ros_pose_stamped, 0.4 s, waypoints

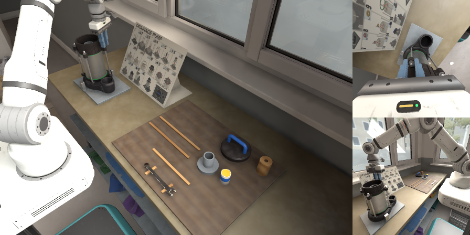R 543 435 240, 0 1 -100, -88 -47 0, 17. Base. Camera 45 -650 809, 49 55 -68, 74 -67 -1
pose: {position: {x: 0.5433, y: 0.4355, z: 0.2402}, orientation: {x: -0.857, y: 0.515, z: 0.001, w: 0.003}}
gripper: {position: 0.0174}
base: {forward: 0.0000, left: 0.0000, turn_left: 0.000}

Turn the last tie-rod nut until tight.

pose: {position: {x: 0.5461, y: 0.4392, z: 0.2408}, orientation: {x: -0.993, y: 0.119, z: 0.000, w: 0.003}}
gripper: {position: 0.0094}
base: {forward: -0.0001, left: 0.0000, turn_left: 0.000}
